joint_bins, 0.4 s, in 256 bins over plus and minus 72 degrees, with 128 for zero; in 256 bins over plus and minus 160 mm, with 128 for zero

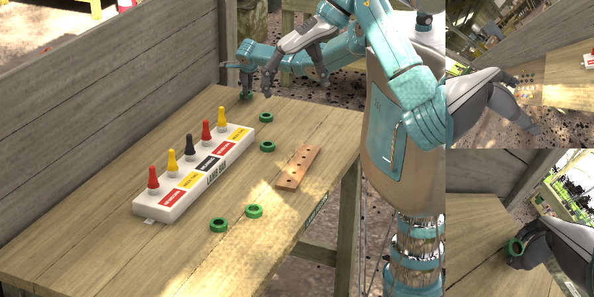R joints 18 49 33 47 -3 -71 67, 262 -805 26, 0 0 -100, -37 -93 0, 39, tips 15 18 124, 24 73 125, 6 72 125. L joints 115 45 -54 100 81 -114 49, 459 250 530, 0 0 -100, -100 0 0, 96, tips 15 12 123, 21 -106 124, 4 -106 125. Torso joints 332. Base. Camera 885 1430 1087, -20 -85 -48, -97 24 -2

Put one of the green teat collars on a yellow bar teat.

110 120 135 170 137 111 115 66 128 128 128 128 128 128 128 128 128 128 128 128 128 128 128 128 255 128 128 128 128 128 128 128 128 128 128 128 128 128
